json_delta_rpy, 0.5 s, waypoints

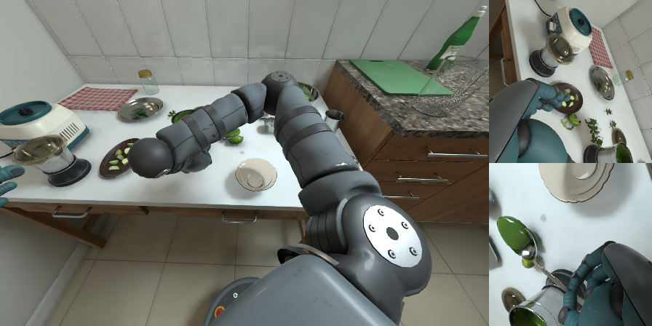R 460 -198 899, 86 -48 -19, -34 -26 -90, 0, tips 19 40 105, 19 52 106, 6 45 63, -10 43 56, -22 42 51. L 441 100 1033, 40 -89 -23, -81 -46 36, 96, tips 15 12 123, 21 -106 124, 4 -106 125, -13 -107 122, -28 -104 102. Camera 111 -53 1212, 48 -45 -76, -68 -73 0

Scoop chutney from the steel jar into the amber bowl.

{"right": {"position": {"x": -60.2, "y": -25.1, "z": -35.5}, "rotation": {"roll": 3.9, "pitch": 1.1, "yaw": -11.7}, "thumb": {"thumb_x": 1.6, "thumb_y": 13.9, "thumb_z": -8.6}, "index": {"index_x": 3.0, "index_y": -12.8, "index_z": -8.0}, "middle": {"middle_x": 0.0, "middle_y": -0.2, "middle_z": -0.1}, "ring": {"ring_x": -0.5, "ring_y": -0.5, "ring_z": 0.4}, "little": {"little_x": 0.7, "little_y": -0.8, "little_z": 0.7}}, "left": {"position": {"x": 0.2, "y": -0.3, "z": -0.1}}}
